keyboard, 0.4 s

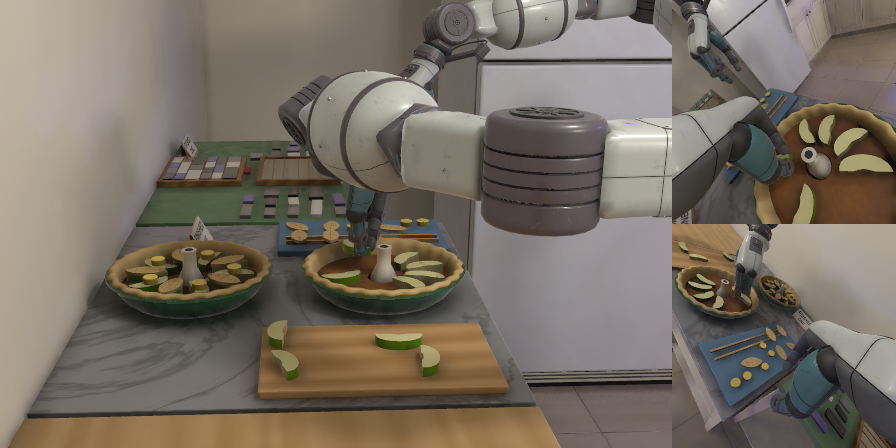R 130 369 1618, 0 100 0, -84 0 -54, 27, tips 21 25 153, 22 91 155, 9 55 93. L 44 445 1299, 1 100 0, -44 0 -90, 1, tips 21 -43 154, 24 -73 156, 9 -55 84. Camera 513, 0 30 95, 100 0 0

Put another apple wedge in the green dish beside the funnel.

R> x1 L> d1 f19 q2 x1
